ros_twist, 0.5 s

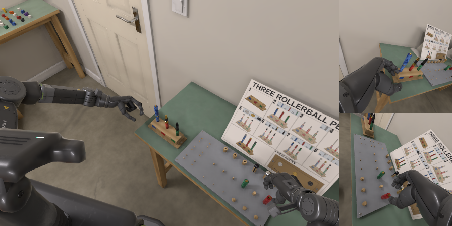R 334 -489 96, 1 1 -100, 92 39 1, 30, tips 15 24 125, 24 69 125, 6 69 125, -10 40 66, -21 39 60. L 534 90 82, -34 -75 -57, -91 42 -1, 29, tips 15 -25 125, 24 -69 126, 6 -69 126, -10 -40 66, -21 -39 59. Base. Camera 17 -259 868, 57 21 -79, 29 -96 -5

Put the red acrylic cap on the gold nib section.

right_twist: {linear: {x: -0.004, y: -0.007, z: -0.083}, angular: {x: 0.00, y: 0.00, z: 0.00}}
right_gripper: {position: 0.030}
right_thumb: {thumb_x: 0.000, thumb_y: 0.000, thumb_z: 0.000}
right_index: {index_x: 0.000, index_y: 0.000, index_z: 0.000}
right_middle: {middle_x: 0.000, middle_y: 0.000, middle_z: 0.000}
right_ring: {ring_x: 0.000, ring_y: 0.000, ring_z: 0.000}
right_little: {little_x: 0.000, little_y: 0.000, little_z: 0.000}
left_twist: {linear: {x: 0.000, y: 0.000, z: 0.000}, angular: {x: 0.00, y: 0.00, z: 0.00}}
left_gripper: {position: 0.030}
left_thumb: {thumb_x: 0.000, thumb_y: 0.000, thumb_z: 0.000}
left_index: {index_x: 0.000, index_y: 0.000, index_z: 0.000}
left_middle: {middle_x: 0.000, middle_y: 0.000, middle_z: 0.000}
left_ring: {ring_x: 0.000, ring_y: 0.000, ring_z: 0.000}
left_little: {little_x: 0.000, little_y: 0.000, little_z: 0.000}
cmd_vel: {linear: {x: 0.000, y: 0.000}, angular: {z: 0.000}}
